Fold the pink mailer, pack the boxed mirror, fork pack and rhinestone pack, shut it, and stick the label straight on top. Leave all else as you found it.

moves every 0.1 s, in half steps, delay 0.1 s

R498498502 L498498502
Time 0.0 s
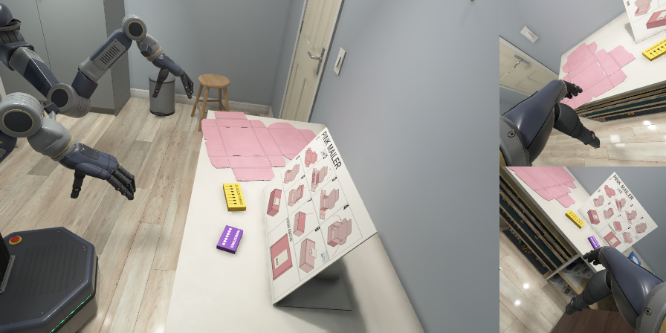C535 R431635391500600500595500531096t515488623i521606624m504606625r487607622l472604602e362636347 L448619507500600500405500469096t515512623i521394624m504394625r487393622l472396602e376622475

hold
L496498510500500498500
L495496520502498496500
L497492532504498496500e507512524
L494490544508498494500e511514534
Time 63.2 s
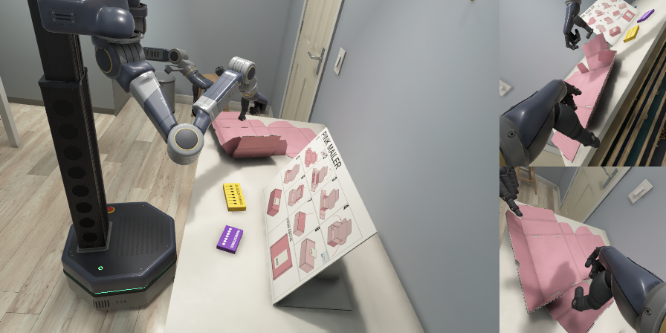C535 R517634510500600500555500584029t516517607i516577608m506543574r490540566l478539560e472618426 L473651564529594482421534551070t515512623i516398625m506456578r490460568l479462563e369626619

Lr500500499l501500498
Lr500499499
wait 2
Rt500500501i500501502m500500501 Ll500499499
Rt501495509i500508511m499501514r500500504l501499501
Rt502486515i502519516m498513534r499503529l502498516
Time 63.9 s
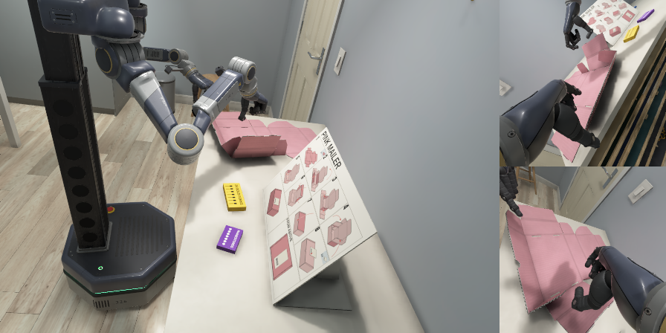C535 R517634510500600500555500584029t516517607i516577608m506543574r490540566l478539560e472619426 L473651564529594482421534551070t515512623i516398625m506457574r490460566l479462561e369626619

Rt499477515i504523513m498542547r498531552l499512540
Rt498477507i505518505m499554535r496558549l493544546
Rt500485501m500547516r499557526l492562527
Rt499493499i502503500m500526502r499537504l494549504
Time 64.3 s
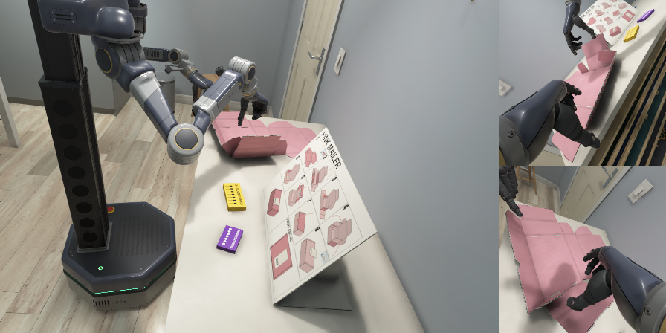C535 R517634510500600500554500584089t516492624i520604624m504588625r487580623l475564608e472619426 L473651564529594482421534551070t515512623i516398625m506457574r490460566l479461560e369626619

Rm500512500r501517498l500522495
Rl500510495
hold
hold
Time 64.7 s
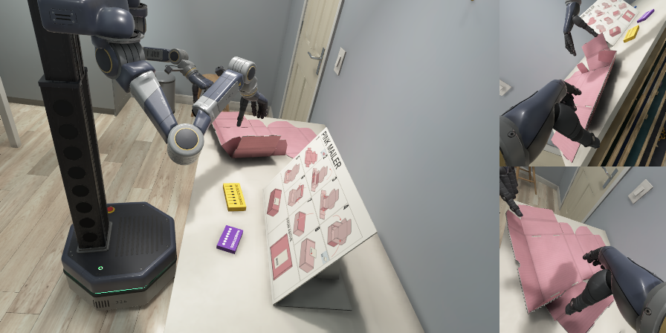C535 R517634510500600500554500584096t515487623i521604625m504606626r488606622l473599605e472619426 L473651564529594482421534551070t515512623i516398625m506457574r490460566l479461560e369626619

hold
hold
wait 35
R497510516498480500500t500505502i500495501m500495500r500495500l500497502 L517540489t500489502i499505501e524498513
R498522532498460500500t500512502i500489501m500488500r500488500l501491505 L533576478t500484501i499512501e541512508
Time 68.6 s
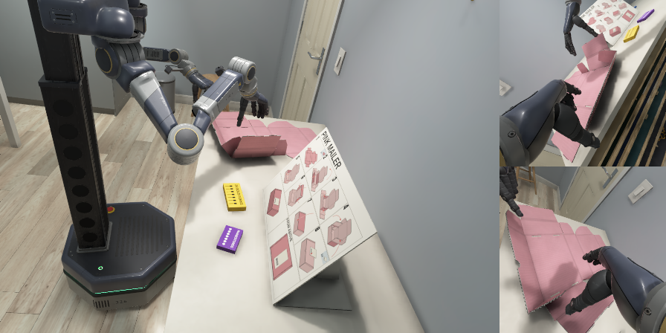C535 R517634510500600500553500585096t515487623i521604625m504606626r488606622l472604602e473618427 L474652564529594482421534551070t515512623i516397625m506457574r490460566l479461560e371626620

R502528539498454502500i500491500 L526556485500502500500t500483497i499512500e529516498
R501526537498456502500t500505501i500502499m500501499r500497499l500497502 L507518493t500487491i500507499e509508496
R498526532498456500500t500518502i500497501m500499500r500499500l500499501 Lt501487483i500508489
R496532530500456500500t500498500i500499500m500497500r500498500l500499501 Li501511482
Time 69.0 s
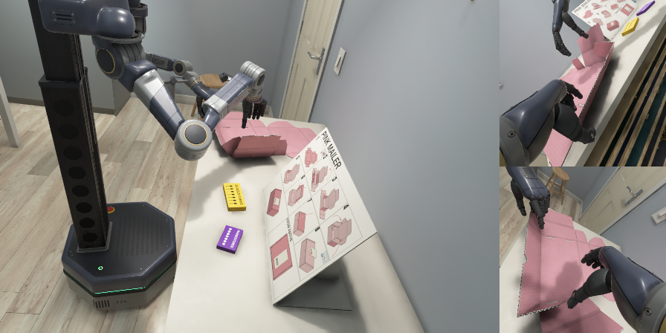C535 R517640518499600498521502598084t515498625i521597626m504598625r488596622l472597606e478617433 L478662561528594481421534552043t515491618i515411625m506457574r490460566l479461560e374628620

R500552529500468500500t500495498i500498499m500495500 Li501510484
R503574525500482500500t500491498 Lt499496498i500501502r500500499l500500499
R504588521500490500500t500499499i500501499 Lt501488497i501508502m500500498r500500497l500500498
R503590515500492498500e488528518 Lt500497500i500502498m500499500r500500499l500500499
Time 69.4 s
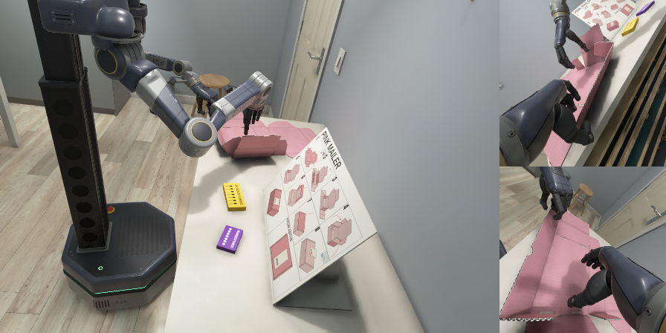C535 R517651524499600497500503600081t515498625i521594626m504594625r488594622l473594608e478620439 L478662561528594481421534552030t516484607i516421611m506457574r490460566l479461560e374628620

R502572509t500517501i500490501m500495500e490520510 Lt501492498i502511491m500500498r500500499l500500498
R499552504t500501499i500499500m500499500 Lt501489497i503514491m500500497r500500497l500500497
R498540500500500500500t500508500i500495500m500497500 Lt500505500i500496498m500500501r500500501l500500501
R498534500t500493499i500505500m500503500
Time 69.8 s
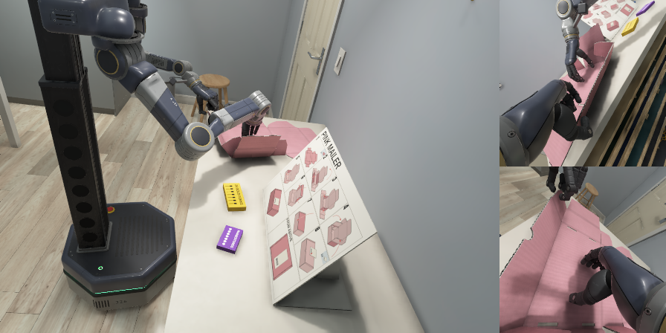C535 R518668527500600497497503600067t515508626i521588626m504591625r488594622l473593608e476625441 L478662561528594481421534552014t517473605i517433606m506457572r490460564l479461557e374628620

R498530498i500506500 Lt499512502r500500502l500500502
Ri500507500m500505501 Li499496501r500500501l500500501
Rt500494499i500508499
Rt500495499i500509499m500505500
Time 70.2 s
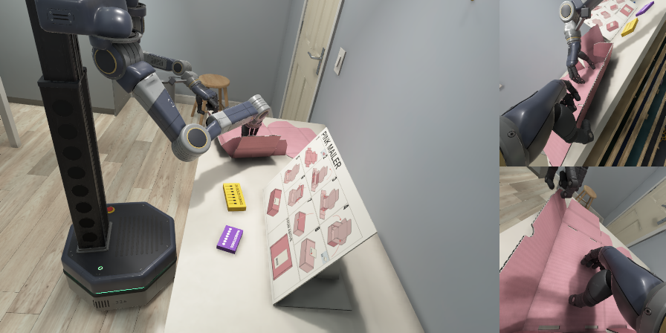C535 R518669527500600500497500600072t515503625i521588626m504591625r488594622l473594608e474626442 L477662561529594481422534552028t516483607i516423607m506456574r490460565l478461559e375628620

Ri500510499
Ri499510499m499505501
R498528500t500497500i499511499m499505501 L504500503
Rm499505501 L507500506
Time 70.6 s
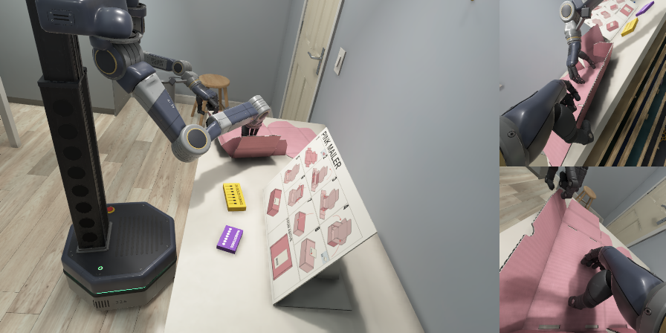C535 R518669527500600501497499600077t515499624i521589625m504593625r488594622l473594608e474627442 L477661561529594481422534552028t516483607i516423608m506456574r490460566l478461560e375628620

Ri499512499
Ri500501500m499506502
Rt500501501i500495501
Rt500502501i501493501m499509504
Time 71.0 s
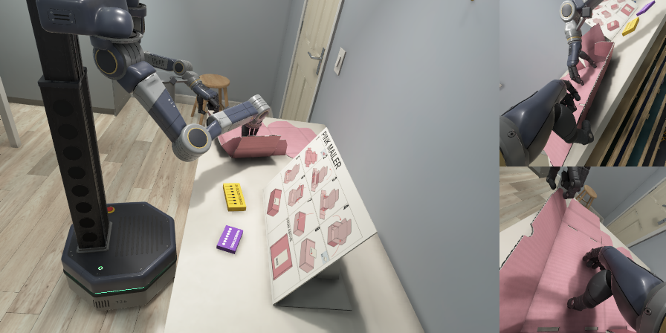C535 R518669527501600500496500600084t515497624i520600625m504590623r488594622l473594608e475626442 L478662562529594481422534552028t516483607i516423608m506456574r490460566l478461560e375628620

Rt500503501i501493501 L504504499
Ri500497501m499506503 L518522504
Rt500511501i500495501m499501501 L531532508
Rt500519501i500492501m500498501 L540508512500504500500
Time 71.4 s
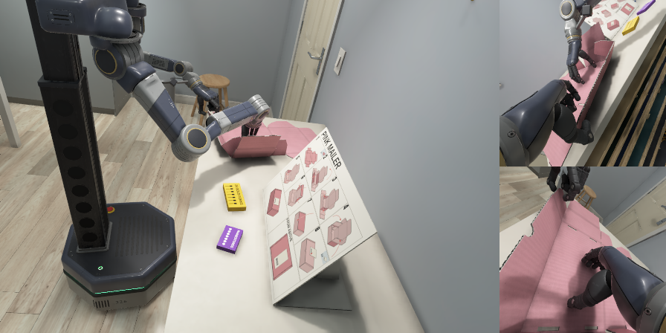C535 R518669527501600501497499600080t515498625i521595626m505591625r488594622l473594608e474627442 L480664562529594482421534552028t516483607i516423608m506456574r490460566l478461560e376629620

Rt501525500i499489501m500496501 L545478511500508500500
Rt501525500i499488501 L549466502500512500500
Rt501522500 L552466486500516500500
Rt501514500i500491501m500498501 L551468468500518500500
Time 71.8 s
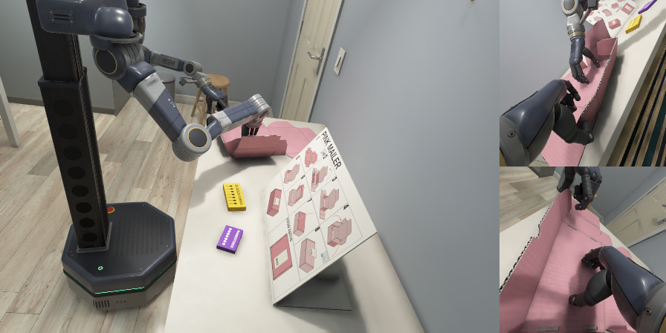C535 R518668527501600500497500600072t515505625i521594626m504590625r488594622l473594608e475626442 L489661564527594480424534556029t516484607i516423608m506456574r490460566l478461560e388627625

Rt501508500i500493501m500500501 L544474452498518500500
Rt501503500i500495500m500501501 L533486439500520500500
Rt500501500i500496500m499502501 L522496431500522498500t500499500
Rt500499500i500497500 L506506430500522498500e553498488
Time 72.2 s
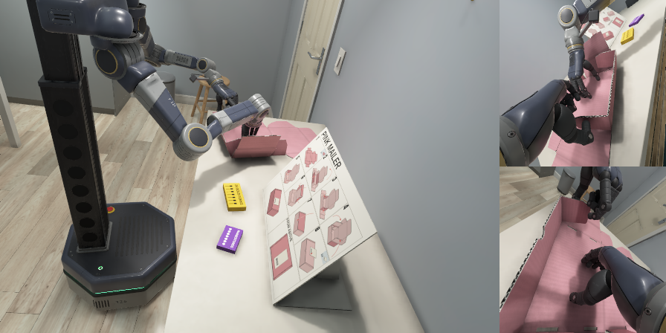C535 R518668527501600499497501600069t515508625i521593626m505589625r488594622l473594608e475626442 L498656554524594476434534567029t516484607i516423608m506456574r490460566l478461560e406624627

Rt500498500m499503501 L491516433500520500500e539502488
Rt500497500i500498500 L481524443500520500500e521510486
Rt500496500i500499500 L476526456498516500500t501500500e507512487
Rm500504501 L484516476498510500500e499508494
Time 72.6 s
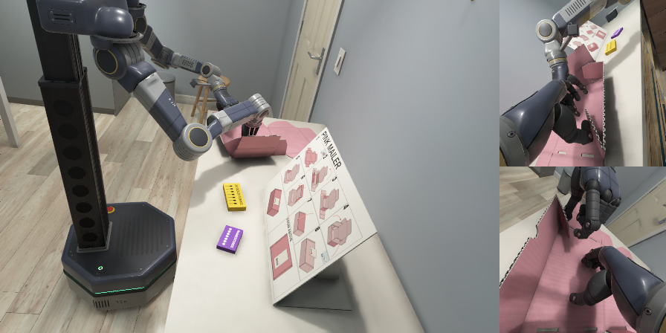C535 R518669528501600499497501600069t515507625i521593625m504589624r488594622l473594608e475626442 L496660539519594472447534578028t515483607i516423608m506456574r490460566l478461560e415626623

hold
Rt500495499 Lt501500500
L500500498
hold
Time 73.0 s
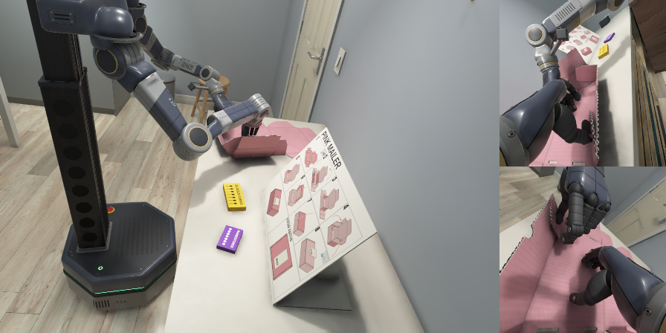C535 R518669528501600499497501600069t515507625i521593625m505589624r488594622l473594608e475626442 L495661537519594471449535579028t516483607i516423608m506456574r490460566l478461560e415626623

L503498507500498500500
Rt500495500 L517482538500490500500
L527470569500480500500t501501500
Ri500499500 L517476587500474500500
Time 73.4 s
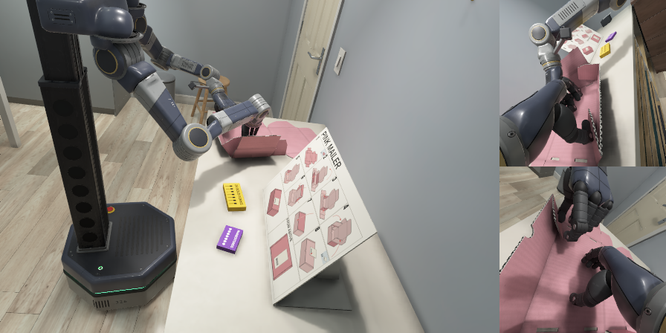C535 R518669528501600500497500600070t515507624i521593625m505589624r488594622l473594608e475626442 L496659540520594471447535577028t516483607i516423608m506456574r490460566l478461560e414625624

L509492587502472502500t500501500e451490519
L536506575507478506500t499500500e497480516
L568514559510486510500e549472508
L583518552512490513500e571470502
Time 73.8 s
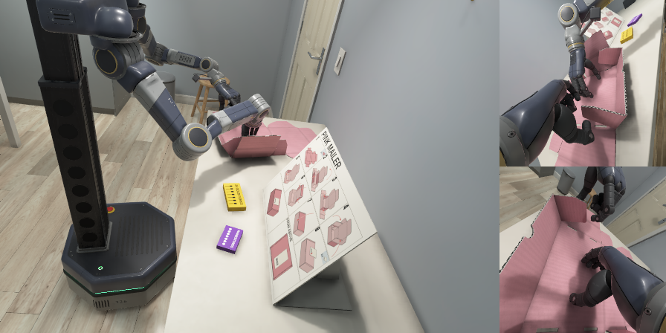C535 R518669528501600499497501600070t515507624i521593625m504589624r488594622l473594608e475626442 L501657559523595477433532566029t517483607i516423608m506456574r490460566l478461560e407622628

L583518552512492513500e572470496
L574520558512490511500e561474492
L567524564513488509500e551476492
L559528569513488509500
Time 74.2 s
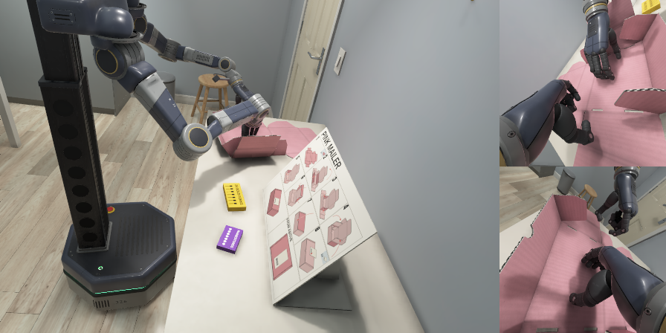C535 R518669528501600499497501600070t515507624i521593625m505589624r488594622l473594608e475626442 L519661572515598487425520564029t516483607i516423608m506456574r490460566l478461560e422616627

L556530568513490509500
L548532555511490506500
L536536536509492504500
L520536512
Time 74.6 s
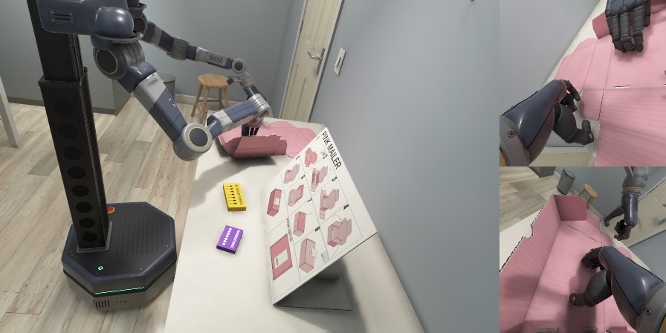C535 R518669528501600499497501600070t515507624i521593625m505589624r488594622l473594608e475626442 L530668587508600496419509559029t516483607i516423608m506456574r490460566l478461560e432613624

L509532494
L506518481
L507504477502500500500e511494494
L504500482e508492500
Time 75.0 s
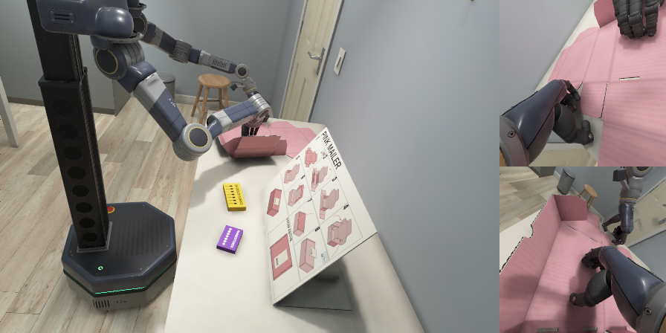C535 R518669528501600499497501600070t515507624i521593625m505589624r488594622l473594608e475626442 L534673586508600499418507557028t515483607i516423608m506456574r490460566l478461560e436614620

L501496494
L497494505t501500500
L495498513
L498506512
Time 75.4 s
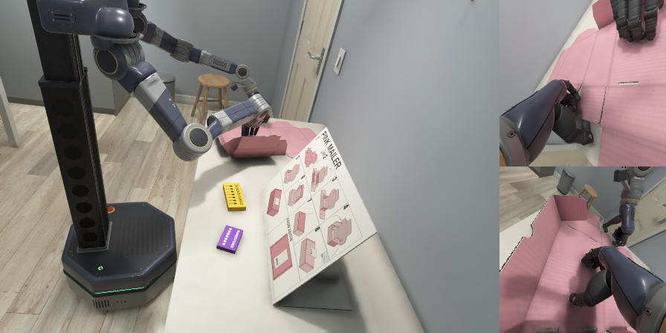C535 R518669528501600499497501600070t515507624i521593625m505589624r488594622l473594608e475626442 L534673586508600499419507558029t516483607i516423608m506456574r490460566l478461560e436613621

L502510500
L504506489
L506506483
L503506484
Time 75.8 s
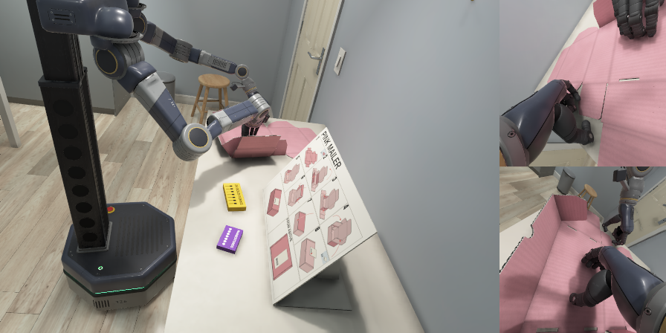C535 R518669528501600499497501600070t515507624i521593625m505589624r488594622l473594608e475626442 L534673587508600499418507557028t516483607i516423608m506456574r490460566l478461560e436614621

L502504492
L501498496
L501490496
L501478494
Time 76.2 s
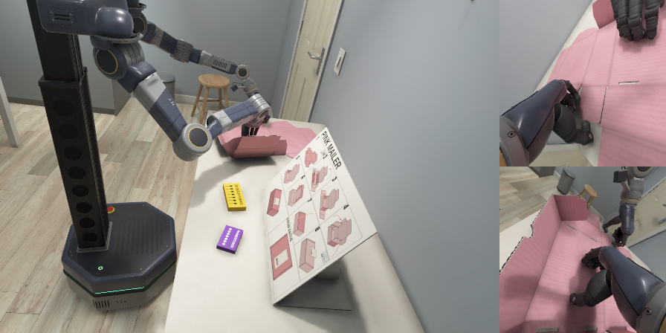C535 R518669528501600499497501600070t515507624i521593625m505589624r488594622l473594608e475626442 L534673585508600499418507557029t515483607i516423608m506456574r490460566l478461560e436613620

L502472492
L503466486e507478507
L504462480t502499499
L508462473
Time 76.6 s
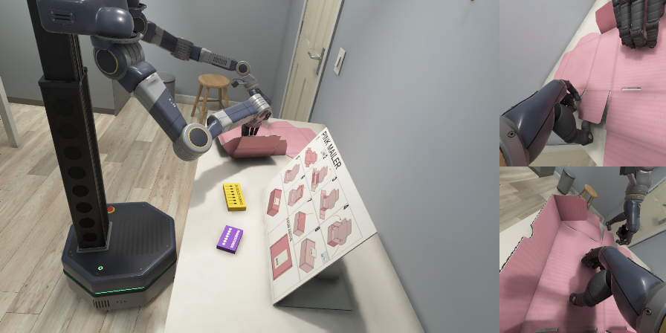C535 R518669528501600499497501600070t515506624i521593625m505589624r488594622l473594608e475626442 L534667584508600499418507557029t515484607i516423608m506456574r490460566l478461560e437611622

L511462466
L513466456
L515474448
L515486444t502499500e528484483
